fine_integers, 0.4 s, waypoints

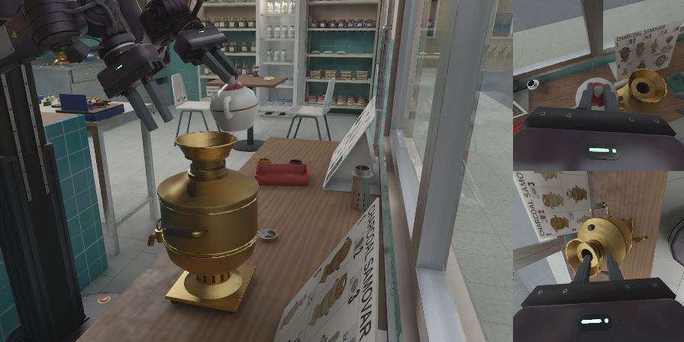R 524 -137 368, 50 5 -87, -86 -10 -50, 28. L 570 53 431, 77 -11 -63, -23 -97 -11, 19. Base. Camera 975 -694 522, -39 85 -34, 91 42 0
52442,-13706,36829,-20251,18131,-4925,2834,56994,5298,43125,-28069,4040,-13472,1893,0,0,0

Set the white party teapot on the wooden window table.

52562,-10797,36550,-20734,17457,-4709,2834,53979,15500,31729,-28072,1005,-11330,0,2,-6,0
